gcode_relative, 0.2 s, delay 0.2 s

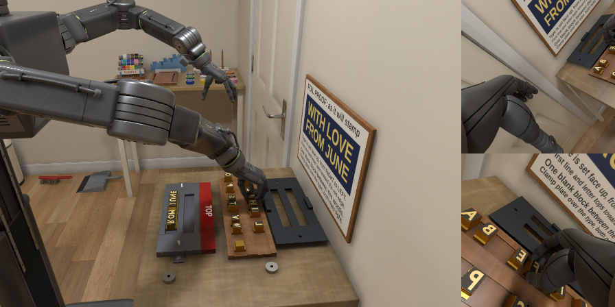R 596 -43 35, 0 0 -100, 100 -1 0, 15, tips 12 26 104, 20 53 105, 5 54 105, -8 34 52, -17 33 47. L 529 264 212, 0 0 -100, -97 26 0, 81, tips 13 10 103, 18 -89 104, 3 -90 105, -11 -90 102, -24 -88 86. Base. Camera 462 -766 555, 9 88 -47, 99 -11 0

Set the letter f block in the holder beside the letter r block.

T1 G91 G1 X-10.6 Y-5.7 Z13.7 A0.0 B0.0 C0.0 S0.5
T1 M100 (ring) 0.1 -0.2 -1.2
T1 M100 (little) -0.2 0.3 -1.8
